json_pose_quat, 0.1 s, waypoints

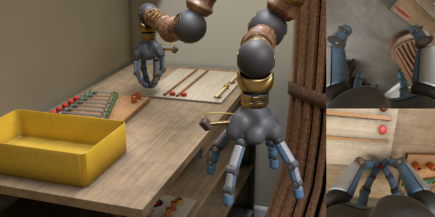R 241 -694 54, 0 0 -100, 100 1 0, 16, tips 0 -17 179, 17 -1 179, 0 19 179, -19 0 179. L 476 328 105, 0 0 -100, 44 -90 0, 195, tips 0 110 179, 110 0 179, 0 -110 179, -110 0 179. Base. Camera 1157 1236 653, -43 -85 -32, -89 46 -2
{"right": {"position": [0.241, -0.694, 0.054], "rotation": [0.001, 0.703, 0.711, -0.002], "gripper": 0.016, "thumb": [0.000, -0.017, 0.179], "index": [0.017, -0.001, 0.179], "middle": [0.000, 0.019, 0.179], "ring": [-0.019, 0.000, 0.179]}, "left": {"position": [0.476, 0.328, 0.105], "rotation": [0.001, 0.974, 0.227, -0.002], "gripper": 0.195, "thumb": [0.000, 0.110, 0.179], "index": [0.110, 0.000, 0.179], "middle": [0.000, -0.110, 0.179], "ring": [-0.110, 0.000, 0.179]}, "base": [0.000, 0.000, 0.000]}

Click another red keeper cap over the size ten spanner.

{"right": {"position": [0.263, -0.694, 0.071], "rotation": [-0.001, 0.703, 0.711, 0.003], "gripper": 0.002, "thumb": [0.000, -0.011, 0.176], "index": [0.008, 0.000, 0.174], "middle": [0.000, 0.008, 0.174], "ring": [-0.010, 0.000, 0.174]}, "left": {"position": [0.477, 0.329, 0.105], "rotation": [0.001, 0.975, 0.222, -0.002]}}
